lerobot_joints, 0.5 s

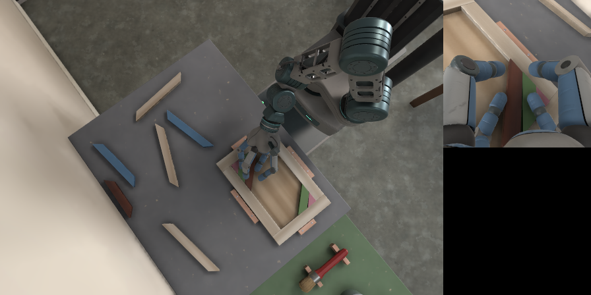R joints -81 132 20 139 -52 8 46, 463 118 903, 66 43 -62, 27 -90 -33, 53, tips 0 -36 157, 36 0 158, 0 36 157, -36 0 158. Torso joints 544. Base. Camera 609 138 1878, -11 -14 -98, -79 61 0
{"j1.pos": -81.0, "j2.pos": 131.9, "j3.pos": 19.8, "j4.pos": 138.5, "j5.pos": -52.3, "j6.pos": 8.3, "j7.pos": 45.7, "grip.pos": 33, "thumb_x.pos": 0.0, "thumb_y.pos": -36.0, "thumb_z.pos": 157.5, "index_x.pos": 35.8, "index_y.pos": 0.0, "index_z.pos": 157.6, "middle_x.pos": 0.0, "middle_y.pos": 36.4, "middle_z.pos": 157.3, "ring_x.pos": -36.2, "ring_y.pos": 0.0, "ring_z.pos": 157.7, "t1.pos": 543.5, "forward.pos": 0.0, "left.pos": 0.0, "turn_left.pos": 0.0}

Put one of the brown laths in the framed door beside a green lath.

{"j1.pos": -69.5, "j2.pos": 135.2, "j3.pos": 16.1, "j4.pos": 146.6, "j5.pos": -54.6, "j6.pos": 17.0, "j7.pos": 33.6, "grip.pos": 33, "thumb_x.pos": 0.0, "thumb_y.pos": -35.6, "thumb_z.pos": 157.5, "index_x.pos": 35.5, "index_y.pos": 0.0, "index_z.pos": 157.2, "middle_x.pos": 0.0, "middle_y.pos": 36.8, "middle_z.pos": 157.6, "ring_x.pos": -35.8, "ring_y.pos": 0.0, "ring_z.pos": 157.7, "t1.pos": 542.9, "forward.pos": 0.1, "left.pos": 0.0, "turn_left.pos": 0.0}
